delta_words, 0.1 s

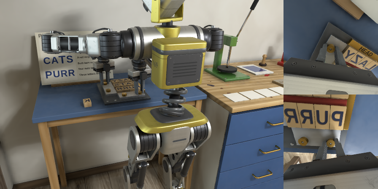R -7 453 1061, 0 100 0, 82 0 57, 24. L -205 453 1185, 0 100 0, 81 0 58, 24. Base. Camera 490, 1 41 91, 100 -1 0

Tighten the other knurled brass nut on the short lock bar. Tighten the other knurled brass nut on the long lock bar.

R up 1 cw 30 close 10 L up 1 cw 30 close 10 B500500500
